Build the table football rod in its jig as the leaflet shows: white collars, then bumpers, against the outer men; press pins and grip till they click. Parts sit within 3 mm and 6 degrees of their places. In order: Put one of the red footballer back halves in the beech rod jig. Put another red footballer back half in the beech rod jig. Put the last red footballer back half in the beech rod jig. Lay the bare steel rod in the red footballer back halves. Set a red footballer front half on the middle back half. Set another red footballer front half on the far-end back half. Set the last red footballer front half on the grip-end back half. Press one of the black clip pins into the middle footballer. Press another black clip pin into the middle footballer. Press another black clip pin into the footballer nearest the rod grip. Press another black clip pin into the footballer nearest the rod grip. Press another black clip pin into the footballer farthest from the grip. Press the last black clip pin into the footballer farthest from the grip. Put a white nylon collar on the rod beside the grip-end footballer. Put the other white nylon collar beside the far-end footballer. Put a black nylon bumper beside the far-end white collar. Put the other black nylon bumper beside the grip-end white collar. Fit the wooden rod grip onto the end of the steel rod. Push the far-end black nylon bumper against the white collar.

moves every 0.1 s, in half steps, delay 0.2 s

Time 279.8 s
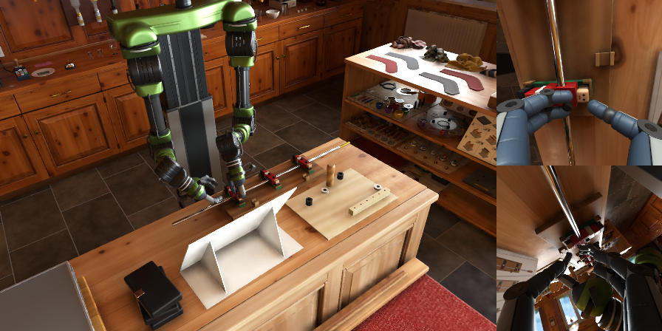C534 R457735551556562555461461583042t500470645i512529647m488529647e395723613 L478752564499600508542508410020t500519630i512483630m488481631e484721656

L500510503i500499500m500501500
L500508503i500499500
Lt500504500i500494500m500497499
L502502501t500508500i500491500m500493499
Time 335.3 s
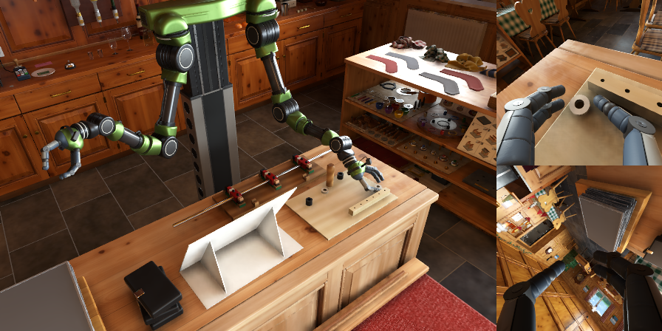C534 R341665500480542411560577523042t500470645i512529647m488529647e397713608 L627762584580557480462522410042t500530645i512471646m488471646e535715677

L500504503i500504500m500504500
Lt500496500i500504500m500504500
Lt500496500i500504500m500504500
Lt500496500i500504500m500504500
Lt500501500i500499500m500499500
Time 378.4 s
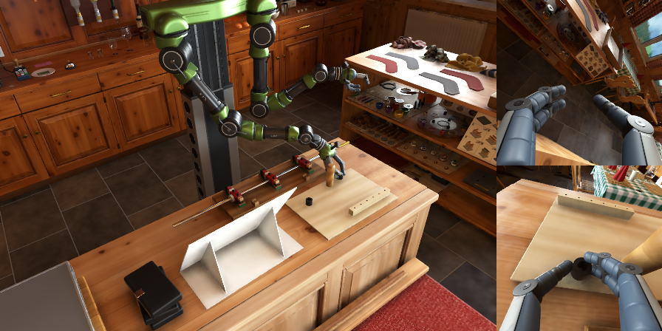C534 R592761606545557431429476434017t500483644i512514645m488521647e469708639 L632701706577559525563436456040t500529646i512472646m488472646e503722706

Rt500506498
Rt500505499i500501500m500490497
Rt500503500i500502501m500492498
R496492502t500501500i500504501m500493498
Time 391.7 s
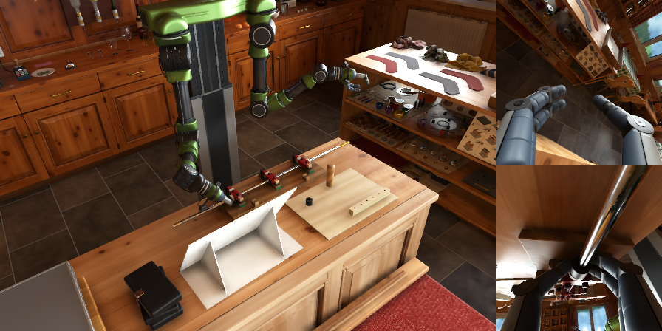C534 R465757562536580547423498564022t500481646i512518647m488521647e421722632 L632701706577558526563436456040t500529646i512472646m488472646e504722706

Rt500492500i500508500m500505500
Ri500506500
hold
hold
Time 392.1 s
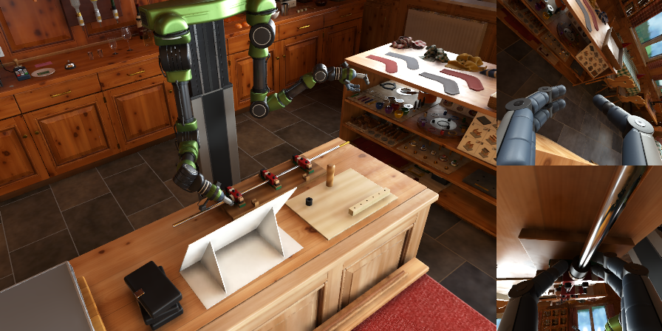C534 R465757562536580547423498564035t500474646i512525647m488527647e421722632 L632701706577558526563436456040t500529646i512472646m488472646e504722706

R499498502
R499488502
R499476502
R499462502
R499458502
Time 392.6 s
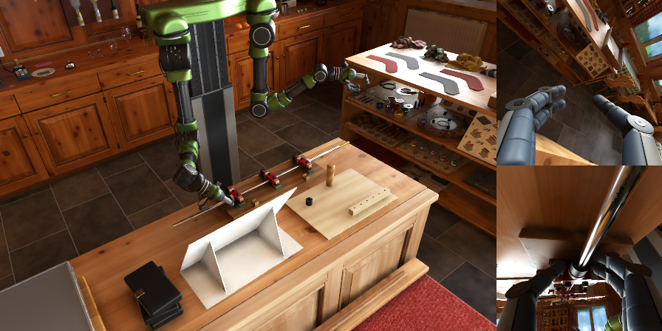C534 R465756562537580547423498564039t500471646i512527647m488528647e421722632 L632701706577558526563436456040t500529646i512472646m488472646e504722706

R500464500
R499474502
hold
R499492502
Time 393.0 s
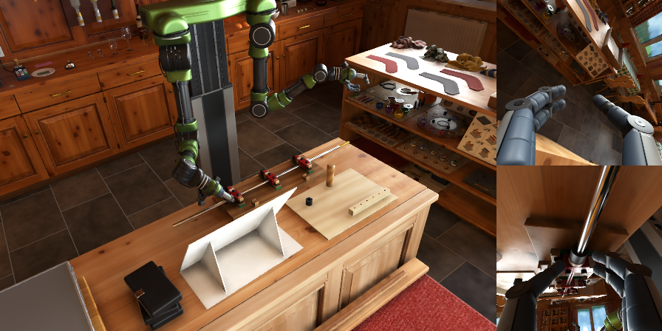C534 R465750562536580547423498564039t500471646i512527647m488528647e421722631 L632701706577558526563436456040t500529646i512472646m488472646e504722706

hold
hold
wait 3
R491490498494504501500 L493498490503504502500
R481480496489510502500t500504500i500497500m500496500 L485498476506508502500
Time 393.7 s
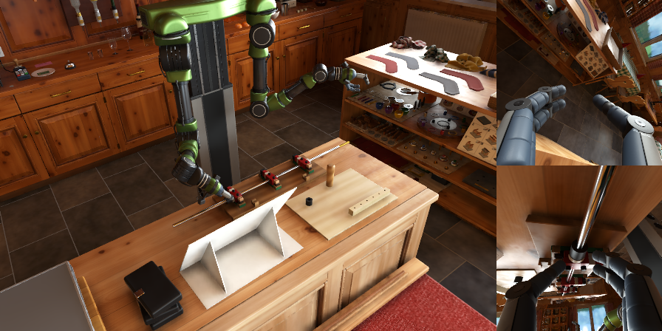C534 R465749562536580547423498564039t500471646i512527647m488528647e421722631 L632701706577558526563436456040t500529646i512472646m488472646e504722706

R461468489476522505500t500505499i500497499m500496499 L470504450511516506500
R440460480466532509500t500503500i500497500 L455512427515524506500
R411446472451546516500t500501500 L439518398521536508500
R389434462442556522500 L428524375525546506500
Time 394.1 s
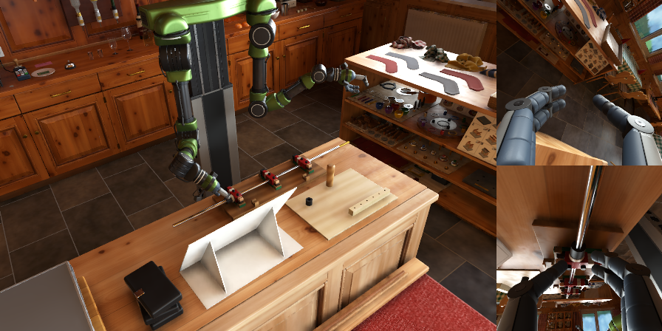C534 R461746560538584538428502569033t500475645i512525646m488525647e421722633 L630701701577559524562439450040t500529646i512472646m488472646e502722706

R371426456437560525500 L423528358528552506500
R362422455436562530500 L425530350529556504500
R358420453439560532500 L429530343530558503500
R358420453442556534500 L432528343530560500500
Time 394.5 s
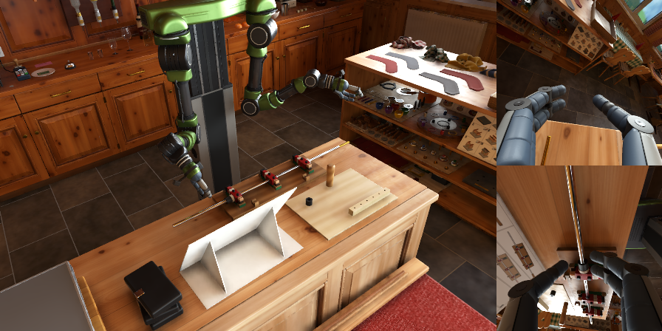C534 R444736553534594499450519584032t500475646i512524647m488524646e420723646 L619705681580559513549450429040t500529646i512472646m488472646e494721710

R358420453447552538500 L427528344530560497500
R358422453449550542500 L420526346526560495500
R357422451451548543500 L409524351526560492500
R357422451454546545500 L400522356526562489500
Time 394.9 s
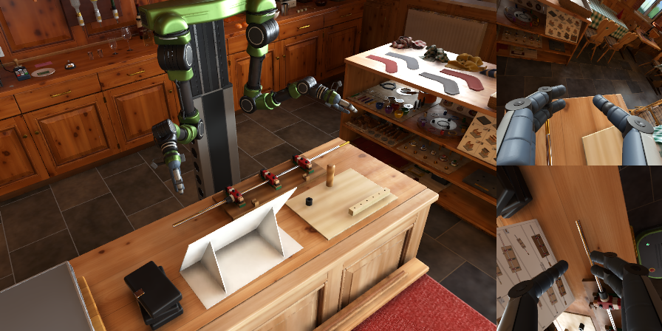C534 R421724544510592462471540587032t500475646i512524647m488524646e422722655 L608710655582558498523464410040t500529646i512472646m488472646e494720716

R361424452458542546500 L395520360524562488500
R368428452461538546500 L392522363522562487500
R384438459467532541500 L396526361521560485500
R400446463473528537500 L401532357522558484500
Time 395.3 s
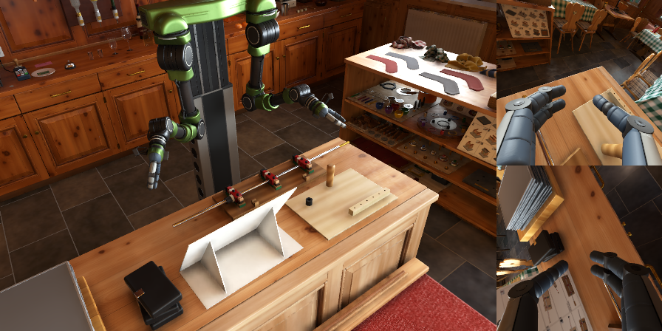C534 R397711536477578442481555581032t500475646i512524647m488524646e423722655 L592713632581555479490478403040t500529646i512472646m488472646e497720721

R421458472480522530500 L408542355522554484500
R441468479485516524500 L413552356522552484500
R464480488 L417564359522550487500
L420574363524548488500
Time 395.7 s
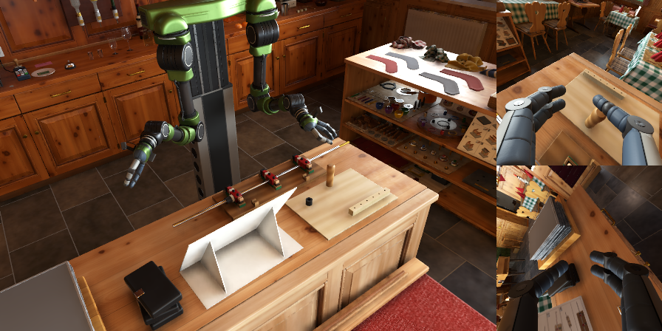C534 R381702530454563437481563575032t500475646i512524647m488524646e422722651 L577719609577551461459492409040t500529646i512472646m488472646e503721719

R493494500498502503500 L423586368524544488500
L426594375526542489500
L431598384524538491500
L437596394525534493500
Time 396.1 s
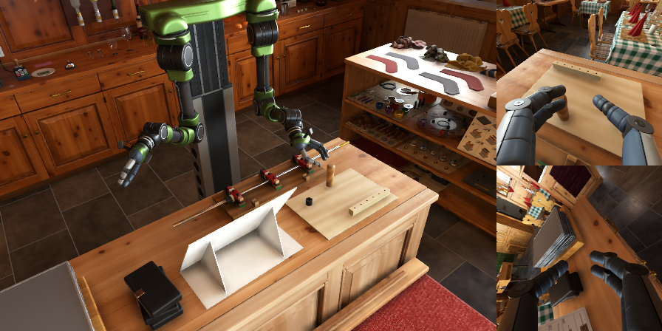C534 R378701528450559436481564574032t500475646i512524647m488524646e422722649 L564731586569552450438508422040t500529646i512472646m488472646e509723709

L445586410522530494500
L453572425518524496500
L467554451512518497500
L480540470
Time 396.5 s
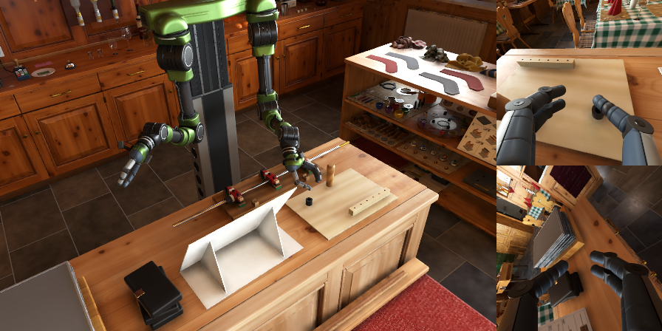C534 R378701528450558436481564574032t500475646i512524647m488524646e422722649 L554746569562556445426521436040t500529646i512472646m488472646e513722696

L490526487504506498500
L495516494
hold
hold
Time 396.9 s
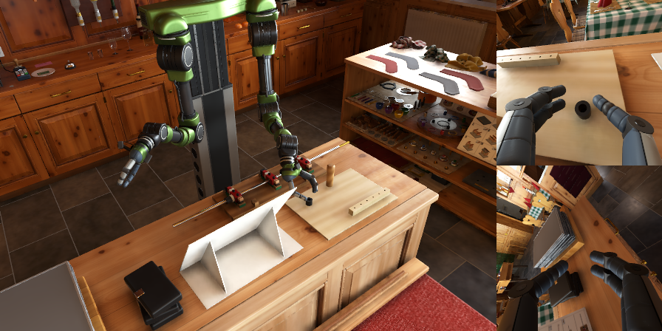C534 R378701528450558436481564574032t500475646i512524647m488524646e422722649 L551753564560557444422524442040t500529646i512472646m488472646e514721690

L499500502
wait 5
L500500503
L502500504
hold
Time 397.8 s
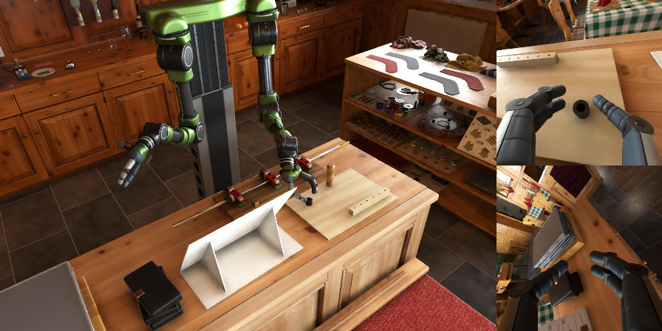C534 R378701528450558436481564574032t500475646i512524647m488524646e422722649 L550754563560557444422525442040t500529646i512472646m488472646e514721689

hold
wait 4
L500508503
L499518502499502502500
L499526502
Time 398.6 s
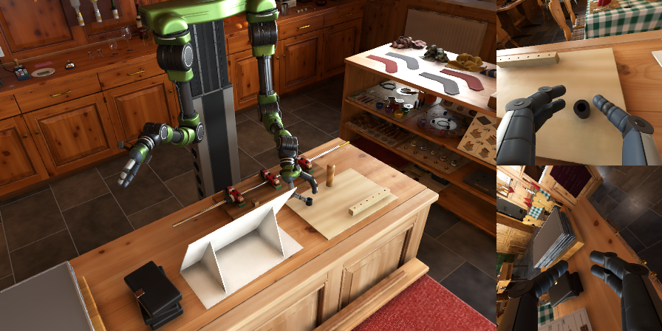C534 R378701528450558436481564574032t500475646i512524647m488524646e422722649 L551754563560557444422525442040t500529646i512472646m488472646e514721690

L499528502
L500526503
L500522503
L500516503
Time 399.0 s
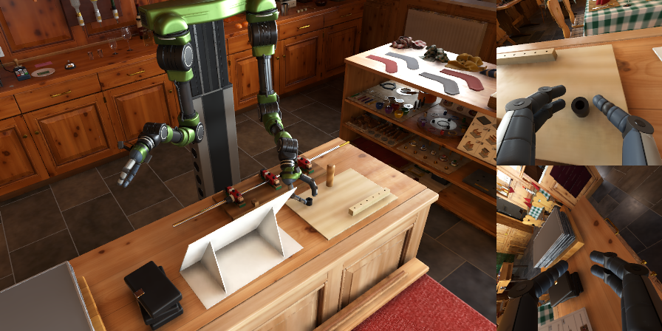C534 R378701528450558436481564574032t500475646i512524647m488524646e422722649 L550758563559558443421524443040t500529646i512472646m488472646e514721690

Lt500495500i500504500m500504500
L499504502i500510500m500505500
Lt500495500i500504500
Lt500495500i500504500m500505500
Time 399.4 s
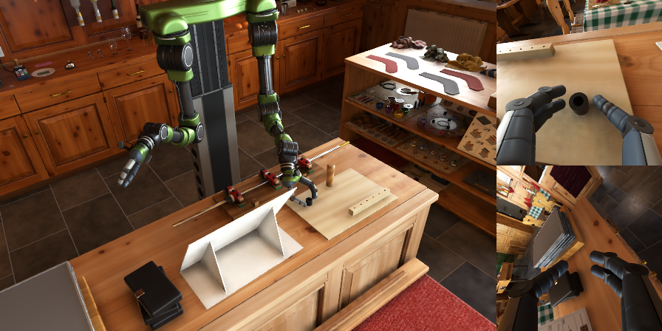C534 R378701528450558436481564574032t500475646i512524647m488524646e422722649 L550761563559558443421524443038t500528646i512473646m488473646e514721690

Lt500495500i500504500m500505500
Lt500499500i500501500m500501500
Lt500496498i500503499m500503499
Lt500491497i500506498m500506498
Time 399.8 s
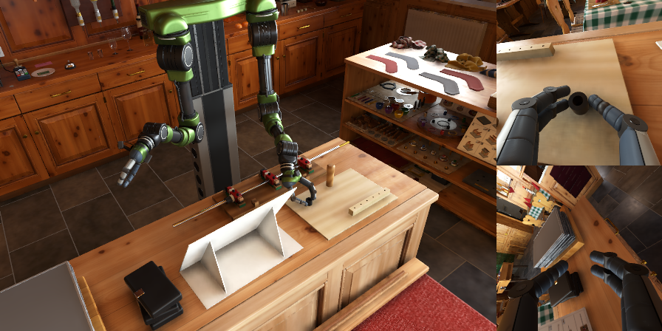C534 R378701528450558436481564574032t500475646i512524647m488524646e422722649 L550761563559558443421524443025t500521646i512479646m488479646e514721690

Lt500486495i500510497m500510497
Lt500489496m500510497
Lt500491497m500512497
Lt500493498m500514496
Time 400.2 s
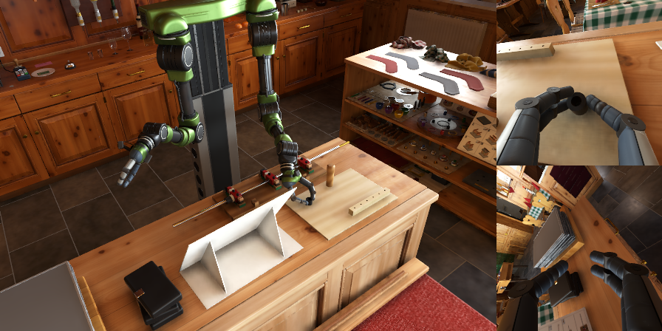C534 R378701528450558436481564574032t500475646i512524647m488524646e422722649 L550761563559558443421524443017t500517644i512486645m488480646e514721690

Lt500494499i500500501m500511497
Lt500496499i500499501m500510497
Lt500497499i500497501m500508497
Lt500499500i500496501m500507498
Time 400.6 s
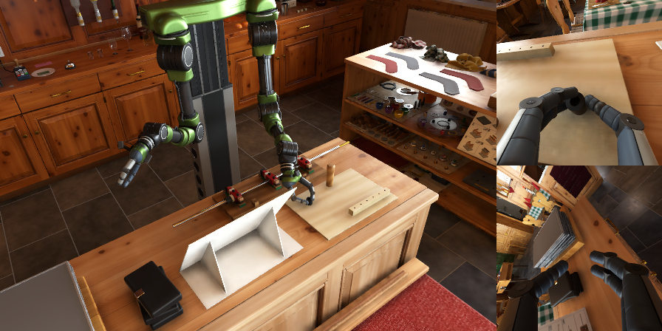C534 R378701528450558436481564574032t500475646i512524647m488524646e422722649 L550761563559558443421524443014t500516644i512490644m488479647e514721690

Lt500500501i500496501m500506498
L501492506t500501500i500496501m500505499
L501480508m500504499
L507466525499496504500i500498501
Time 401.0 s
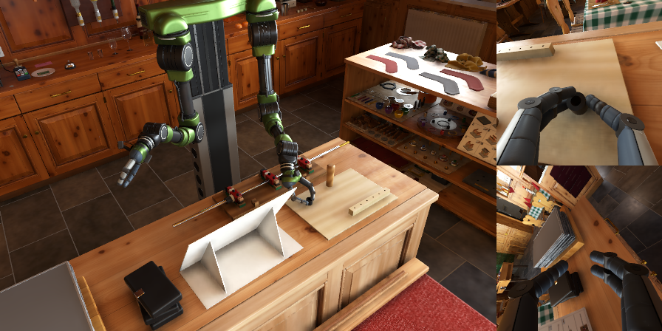C534 R378701528450558436481564574032t500475646i512524647m488524646e422722649 L550761563559558443421524443018t500518645i512486645m488479647e514721690

L515454551498490513500t500497499m500504499
L524444582499484522500t500494498i500503499m500507498
L534434612497478530500t500490497i500506498m500509497
L543430634497474535500t500491497
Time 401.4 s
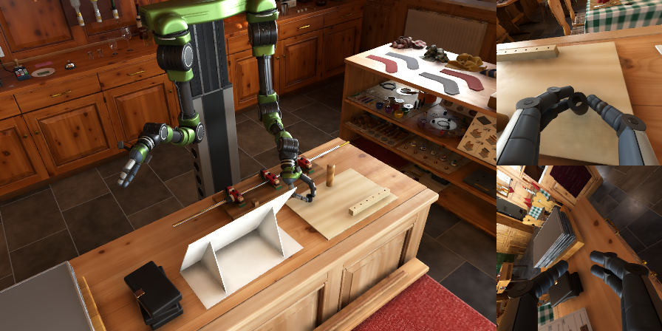C534 R378701528450558436481564574032t500475646i512524647m488524646e422722649 L551757566558559444422522442020t500519645i512484646m488480647e513722692

L549430646499470539500t500493498i500502499
L557436649500466540500t500496499i500499500m500508498
L564444649503462542500t500498500i500498501m500507498
L572454648504458545500t500499500i500497501m500506498
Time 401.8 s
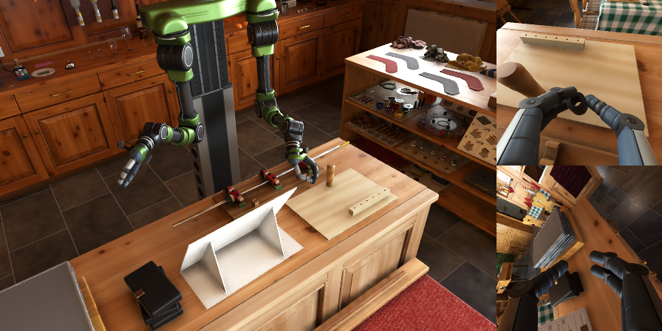C534 R378701528450558436481564574032t500475646i512524647m488524646e422722649 L557747586554568450427507432015t500516644i512489644m488480647e511723705

L581464647504454548500t500499500i500497501
L586472646506450549500t500499500i500497501m500504499
L592480645508448550500t500499500
L596486646506446552500
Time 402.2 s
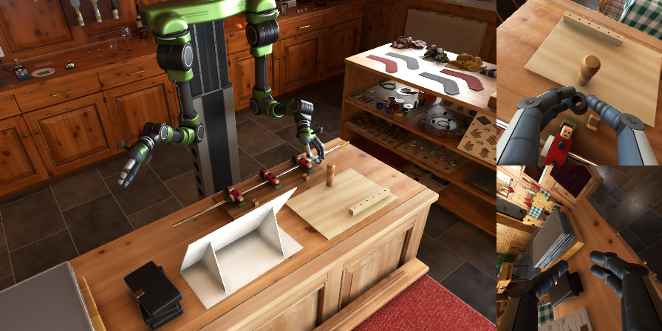C534 R378701528450558436481564574032t500475646i512524647m488524646e422722649 L568739609544581462444492417018t500518645i512486645m488480646e506722712

L600492644504446552500
L604500642504448555500i500499500m500503499
L609510638504450558500t500499500
L617520631505456564500i500499501
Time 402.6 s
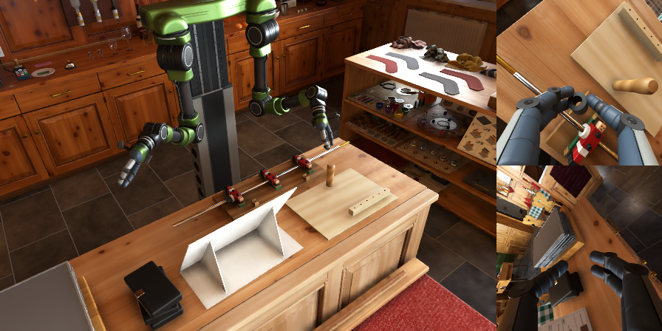C534 R378701528450558436481564574032t500475646i512524647m488524646e422722649 L583737633528593475474482405020t500519646i512484646m488480646e506722708

L626534623508462570500m500502500
L625542610507470578500
L617544594506476579500
L596536579504484575500t500499499
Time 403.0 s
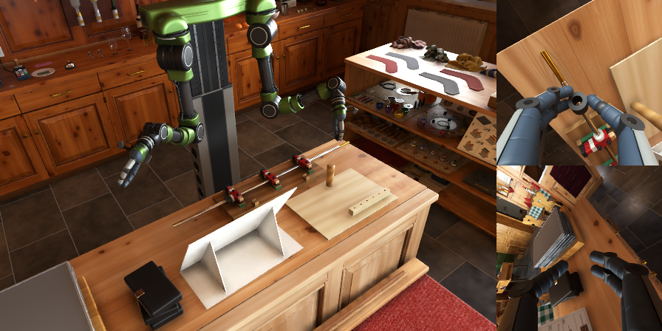C534 R378701528450558436481564574032t500475646i512524647m488524646e422722649 L600740653500598481505481402021t500519646i512483646m488480646e522722702

L572526564503488567500
L549516548501492553500
L528510533500494537500i500499500
L515506521501496523500
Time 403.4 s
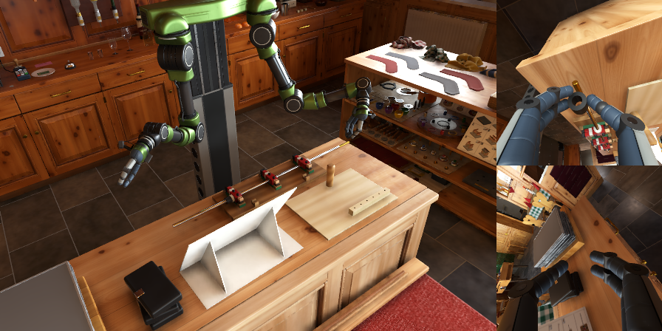C534 R378700528450558436480564574032t500475646i512524647m488524646e422722649 L616747667461590481522489403021t500519645i512483647m488480647e549714702

L508504513500498513500i500500499m500503499
L504502508501500508500t500498499i500501499m500504498
Lt500496499i500502499m500505498
Lt500494498i500503499m500506498
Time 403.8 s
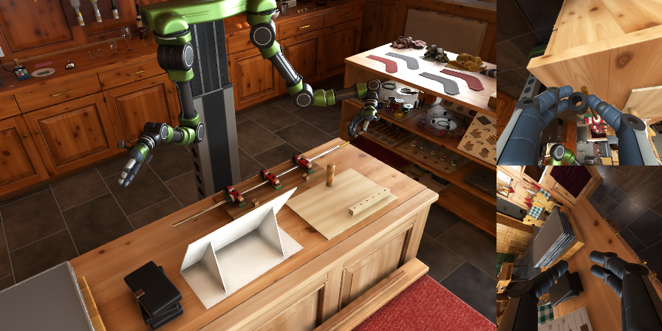C534 R378700528450558436481564574032t500475646i512524647m488524646e422722649 L620748671446582479526493404021t500519645i512482646m488480647e559709703

Lt500491498i500505499m500508498
Li500505499m500509498
Lt500494498i500503499
Lt500497499i500499500m500507498
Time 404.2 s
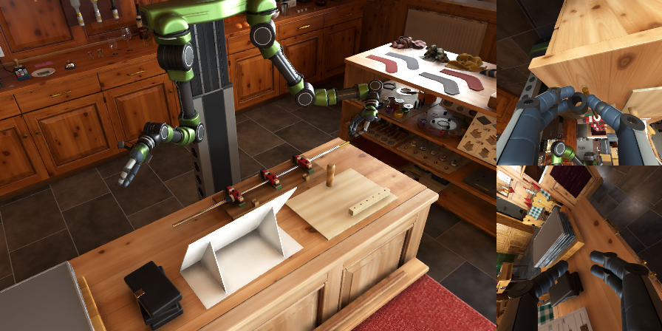C534 R378700528450558436480564574032t500475646i512524647m488524646e422722649 L620749672444580480526494404018t500517645i512485645m488480646e560708703

Lt500499500m500506498
Lt500499500i500497501m500505498
Lt500499500i500497501
Lt500499500i500497501m500504499
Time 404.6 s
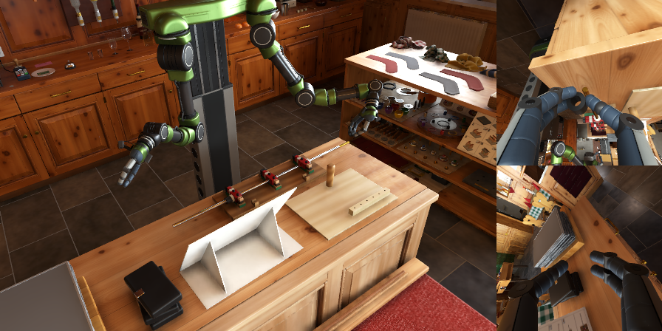C534 R378700528450558436481564574032t500475646i512524647m488524646e422722649 L620748672444580480526494404017t500517645i512487645m488479647e560708703

hold
Lt500500499m500503500
hold
L496498499
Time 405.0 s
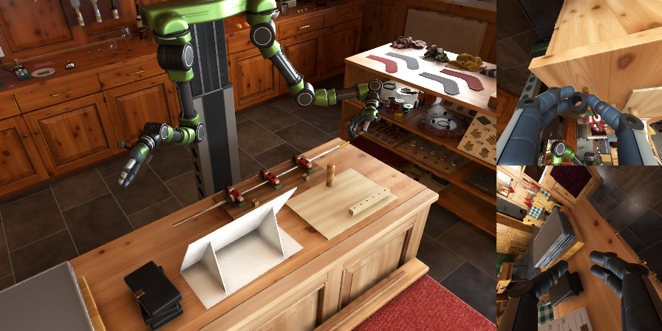C534 R378700528450558436481564574032t500475646i512524647m488524646e422722649 L620748672444581480526494404019t500518646i512484646m488480647e560708703

Lm500503499
Lt500496499i500501500m500505498
Lt500494499i500502500m500506498
Lt500493498i500503499m500506498
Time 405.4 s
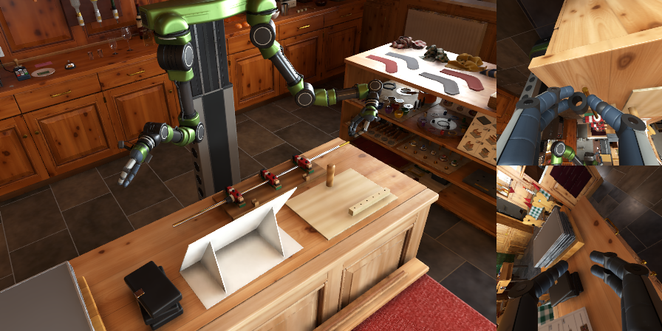C534 R378700528450558436481564574032t500475646i512524647m488524646e422722649 L620748672444581480526494404020t500519645i512484646m488480647e560708703

Lt500495498
Lt500497499i500500499m500505498
Lt500499500i500498501m500504499
hold
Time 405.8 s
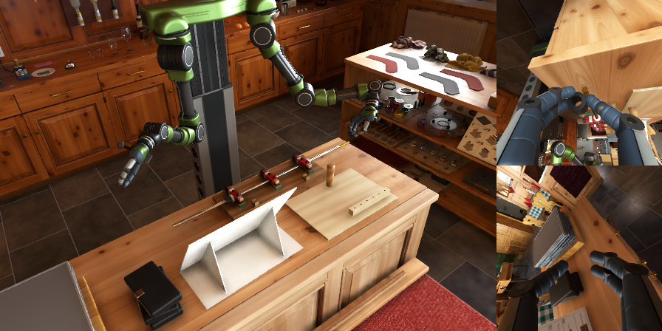C534 R378700528450558436481564574032t500475646i512524647m488524646e422722649 L620748671444581480526494404017t500517645i512486645m488480647e560709703

Lm500505499
Lm500504499
Lt500499500i500499500
Lm500503499
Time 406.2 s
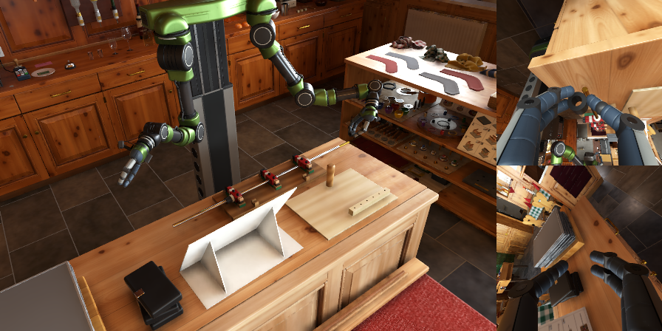C534 R378700528450558436481564574032t500475646i512524647m488524646e422722649 L620748671444581480526494404019t500518645i512484646m488480647e560709703

Lt500499500
Li500499500
Lm500502499
L497504500500498500500
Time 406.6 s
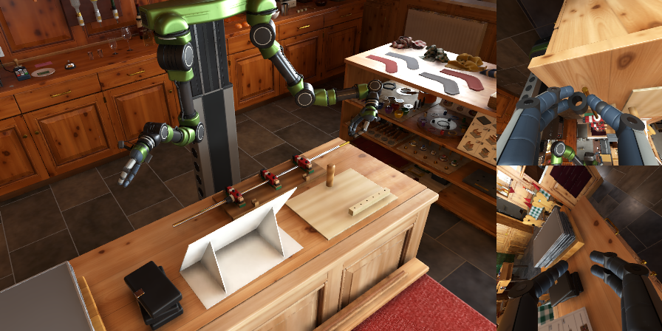C534 R378700528450558436481564574032t500475646i512524647m488524646e422722649 L620748671444581480526494404020t500519646i512484646m488480647e560709703

L500514500500496500500
L500526500499494502500
L500536497499492502500
L498538496497492500500
